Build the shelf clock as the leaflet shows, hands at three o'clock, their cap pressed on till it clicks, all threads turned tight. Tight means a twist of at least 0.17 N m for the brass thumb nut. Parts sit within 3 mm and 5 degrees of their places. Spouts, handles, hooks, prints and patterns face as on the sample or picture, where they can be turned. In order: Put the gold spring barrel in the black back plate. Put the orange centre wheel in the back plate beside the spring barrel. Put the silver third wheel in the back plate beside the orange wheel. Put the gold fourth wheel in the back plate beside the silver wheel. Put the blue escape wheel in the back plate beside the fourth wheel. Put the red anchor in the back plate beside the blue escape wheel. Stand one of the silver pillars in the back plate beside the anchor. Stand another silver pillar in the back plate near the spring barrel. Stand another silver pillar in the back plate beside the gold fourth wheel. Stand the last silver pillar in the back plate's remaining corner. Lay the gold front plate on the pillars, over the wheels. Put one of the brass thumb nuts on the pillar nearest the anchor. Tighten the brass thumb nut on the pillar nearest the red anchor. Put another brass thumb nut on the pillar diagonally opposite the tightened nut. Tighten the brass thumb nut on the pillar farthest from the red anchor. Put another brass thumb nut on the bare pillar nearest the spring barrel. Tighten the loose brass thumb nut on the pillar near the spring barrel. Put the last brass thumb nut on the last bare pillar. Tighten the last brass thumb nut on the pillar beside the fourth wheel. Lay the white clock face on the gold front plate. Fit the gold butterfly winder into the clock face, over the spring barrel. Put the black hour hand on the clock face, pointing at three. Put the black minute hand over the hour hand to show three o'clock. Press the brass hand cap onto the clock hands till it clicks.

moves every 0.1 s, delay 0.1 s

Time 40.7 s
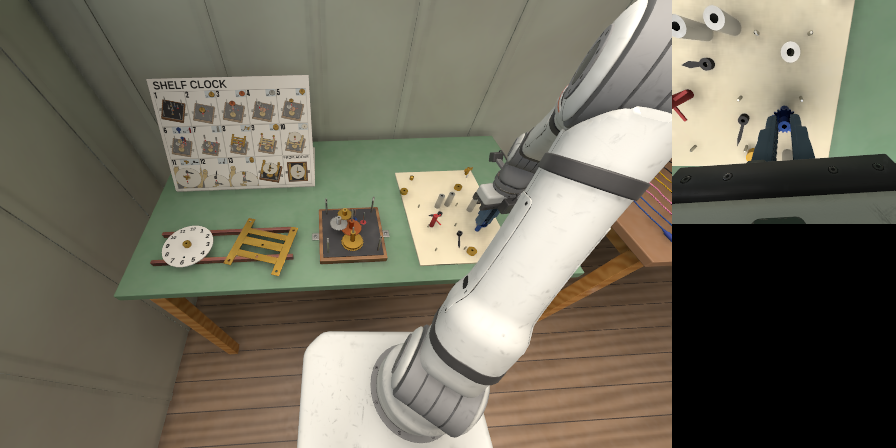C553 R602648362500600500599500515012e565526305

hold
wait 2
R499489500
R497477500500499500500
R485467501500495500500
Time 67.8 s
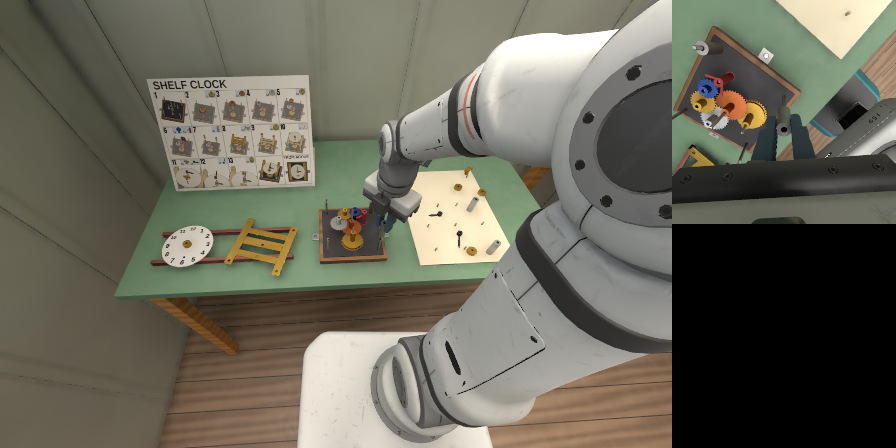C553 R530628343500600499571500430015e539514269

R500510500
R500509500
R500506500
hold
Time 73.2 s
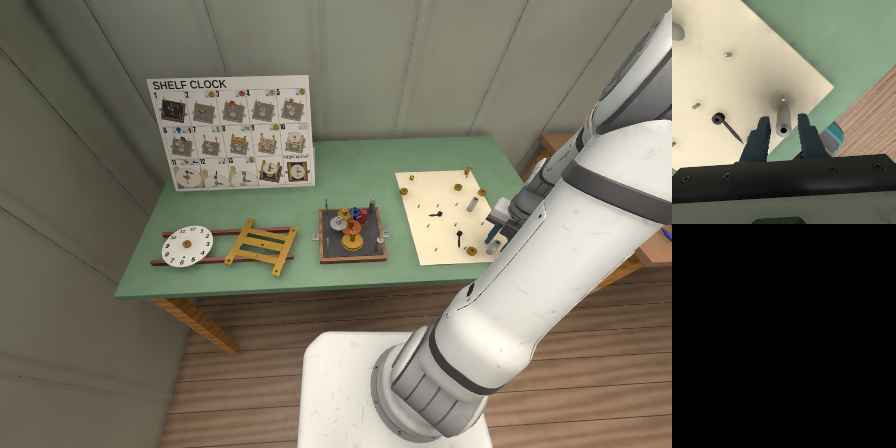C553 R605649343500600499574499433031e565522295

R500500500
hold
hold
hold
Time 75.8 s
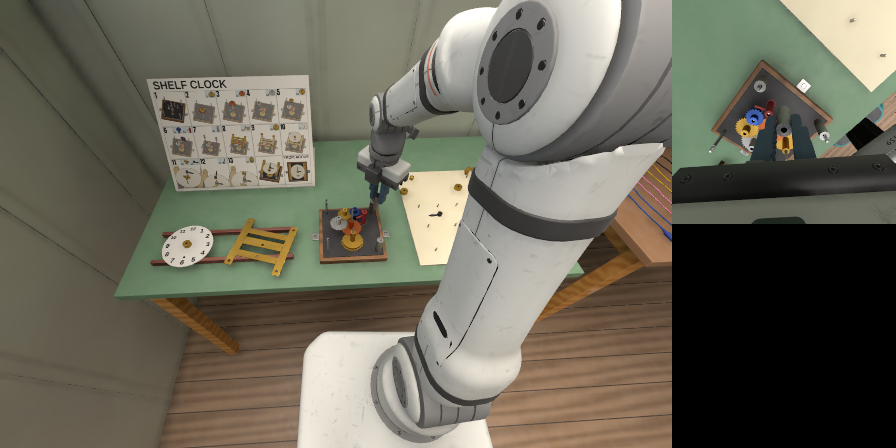C553 R525627365502600499574498433016e535517289

R447492515
R450493514
R457496512
R472504508
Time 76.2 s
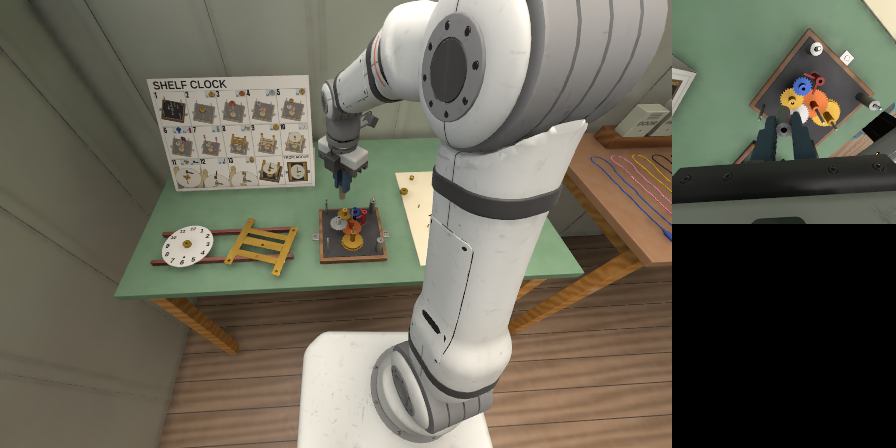C553 R503624371502600499574498433016e529519295

R486511505500500501500
R495510502
hold
hold
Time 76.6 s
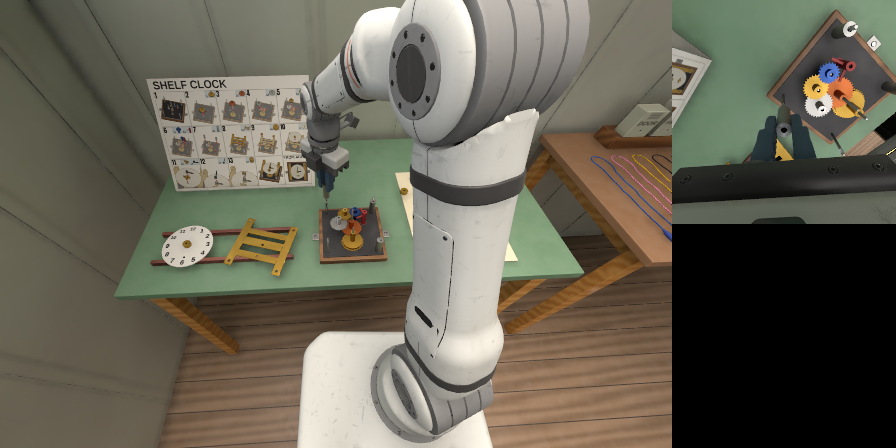C553 R495627374501600499574499433016e525521299

hold
R500504501
R500507501
R500510500
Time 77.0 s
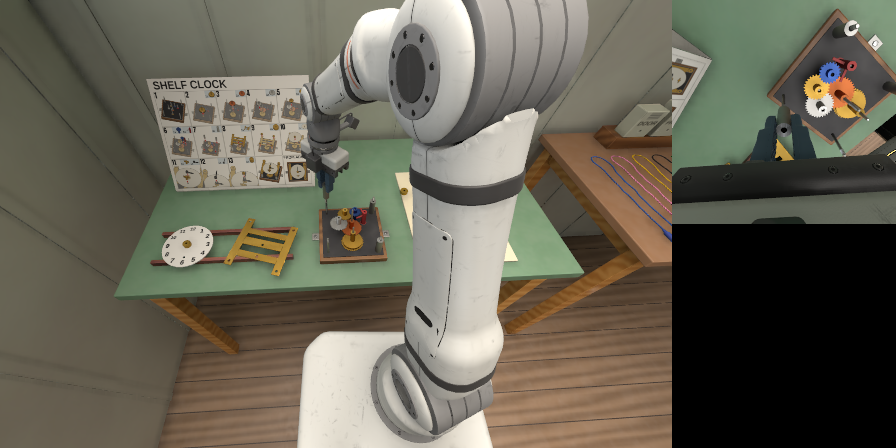C553 R495628374501600499574499433016e525521300

R500510500
R500510500
R500509500
R501506500
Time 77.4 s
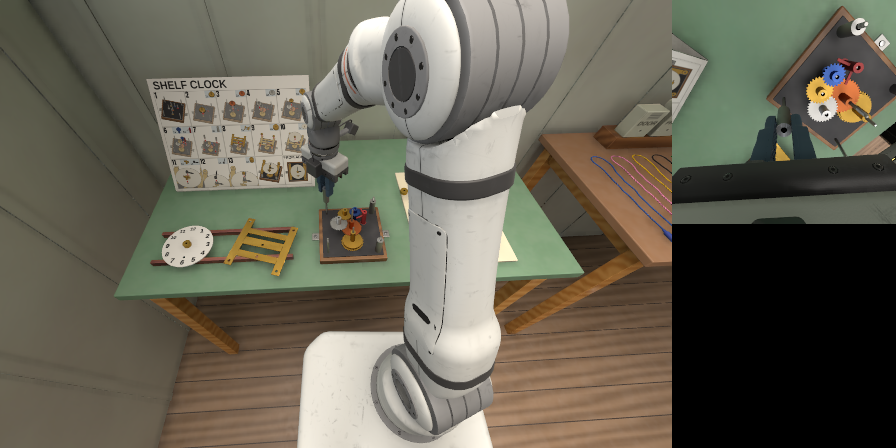C553 R495632374501600499574499433016e524522302

hold
hold
hold
R500507500
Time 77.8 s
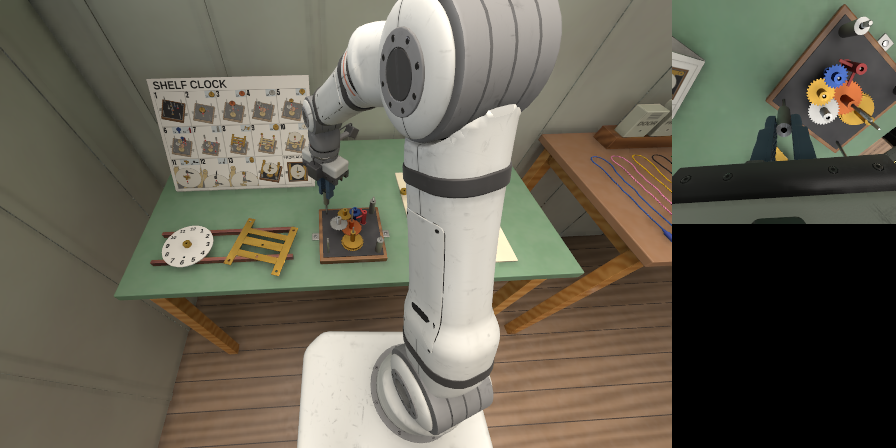C553 R495633374501600499574499433016e524522303

R500515500
R500521500
R500521500
R500520499
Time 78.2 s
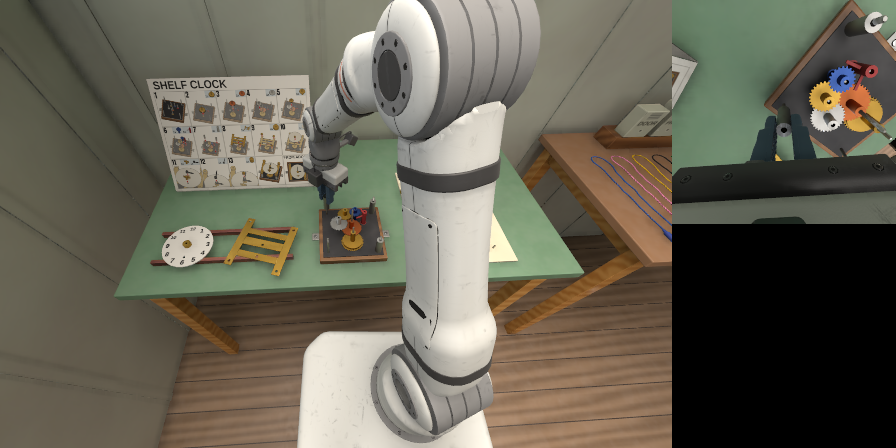C553 R495640374501600499574499433016e522524305

R500516500
R500508500501500501500
R500502500
hold
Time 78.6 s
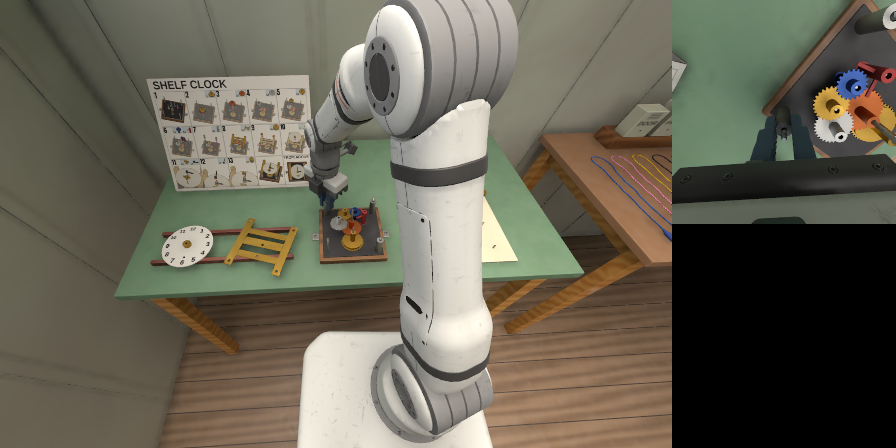C553 R495645374500600500574500433016e521526309

hold
R500500500499500500510
R500500500500500500508
hold
hold
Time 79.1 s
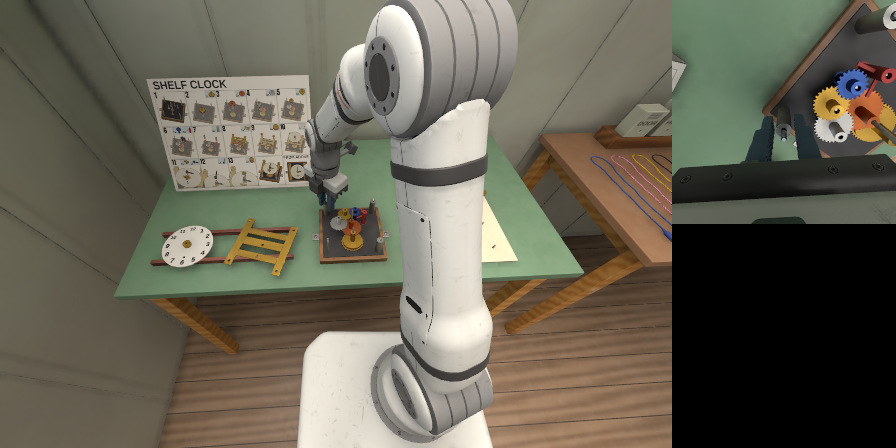C553 R495646374500600499574500433026e521526309

hold
hold
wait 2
R500489499
R501476499
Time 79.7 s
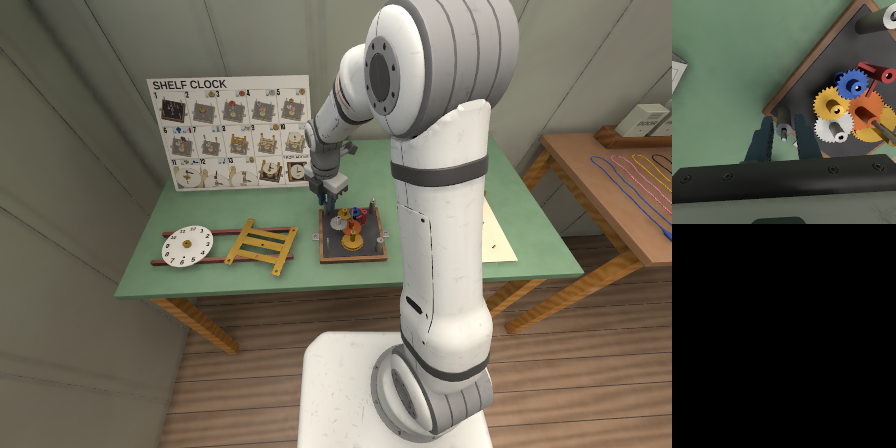C553 R495646374500600500574500433024e521526309

R506466500
R513464501500499500500
R528475502
R543490503499499500507
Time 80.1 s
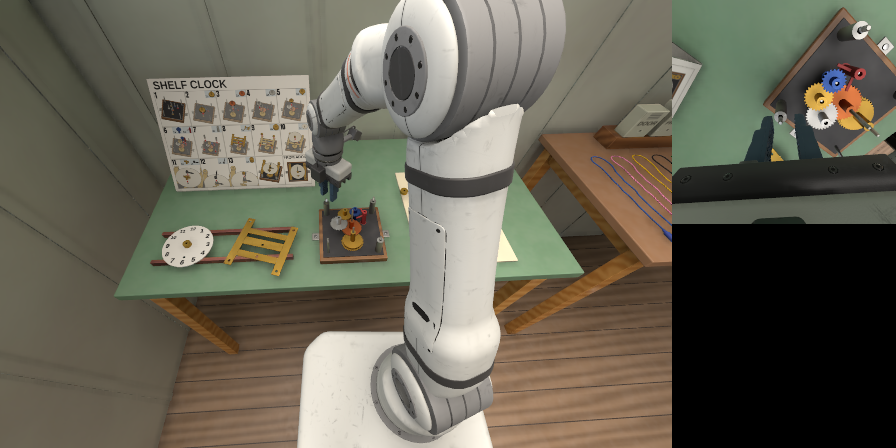C553 R498633374500600500575500433024e525522302

R553501504499499500500
R555503504500498499500
R555503503
R556504503500498499500
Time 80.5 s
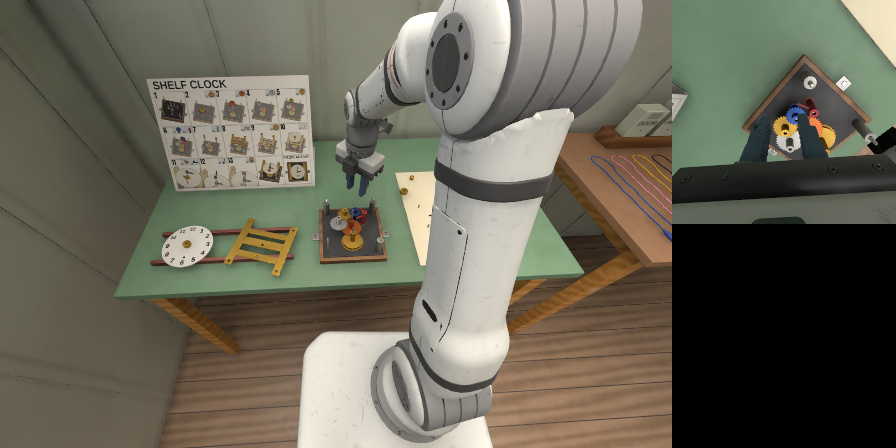C553 R518631375500600499576500435031e532520300

R556505504
R556504504500499500500
R555504503500498500500
R555504504500498499500
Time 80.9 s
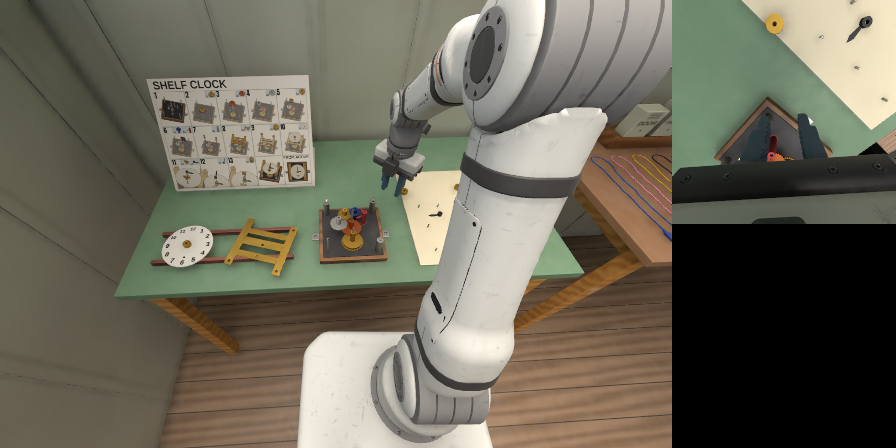C553 R542633377499600499577500436031e540520301

R555504504
R556504504500499499500
R556504503500498499500
R555504503
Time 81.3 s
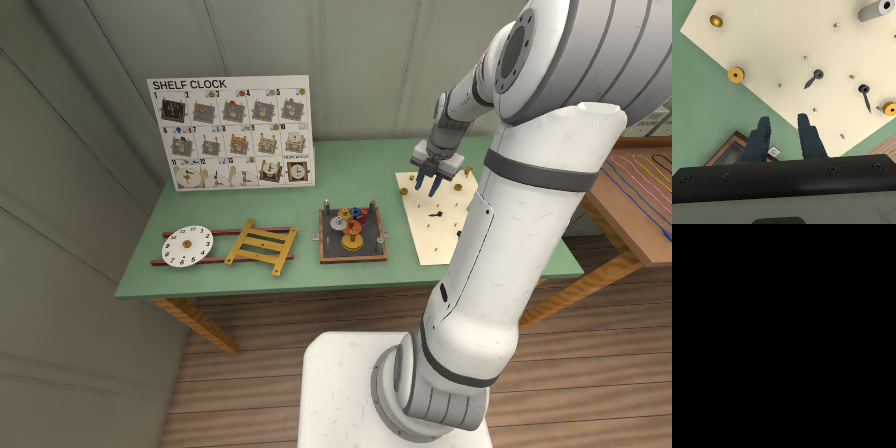C553 R565635378499600499579500438031e548522304

R555503504500498499500
R555504504
R552504503500499500500
R546505503500499500500
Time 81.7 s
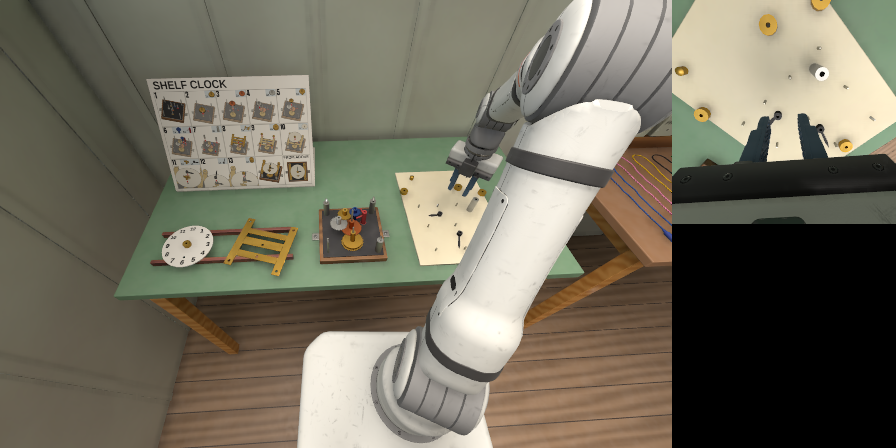C553 R589636380500600499580500440031e558526309

R530510502
R515514501
R505510500
hold
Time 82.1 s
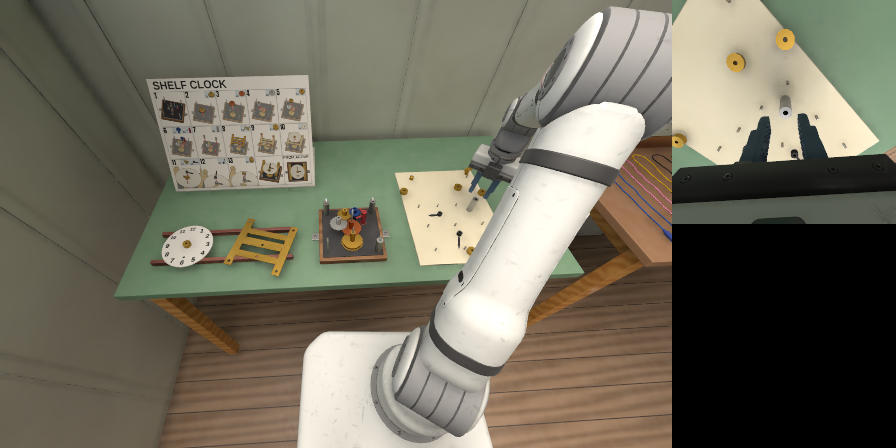C553 R602640381499600499581500441031e565530313

hold
hold
hold
hold
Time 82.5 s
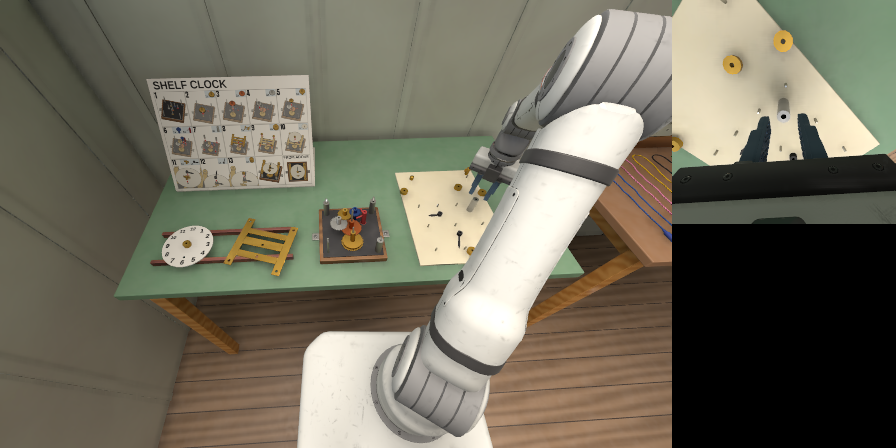C553 R603641381500600499581500441031e566530313

R499508500501500499500
R499516500
R500519500
R501517500
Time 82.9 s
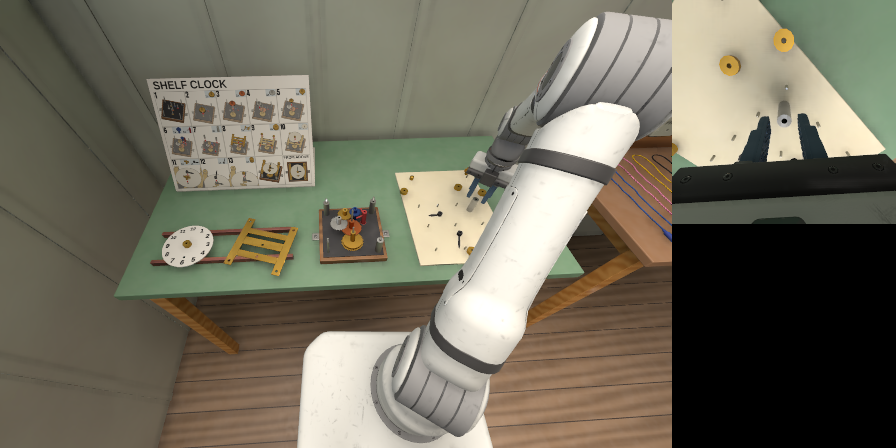C553 R603646381500600500581499441031e566531314

R500511499
hold
R500499500
R500499500500499500470
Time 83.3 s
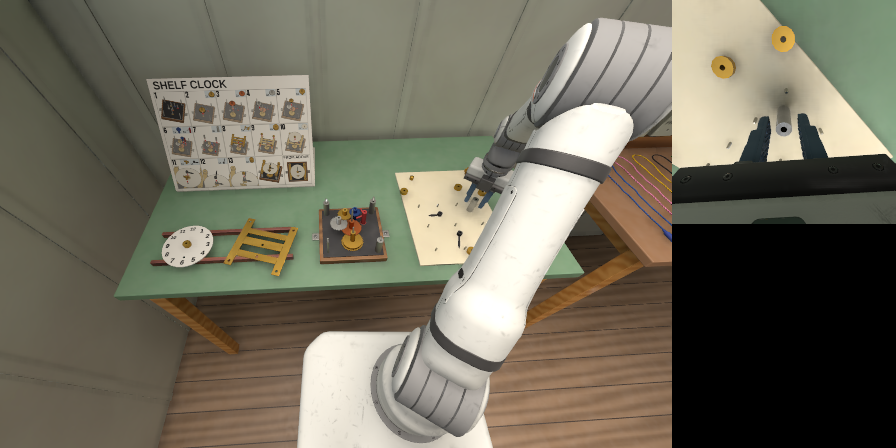C553 R603649381500600500581499441031e567533316

hold
R500500500
hold
hold
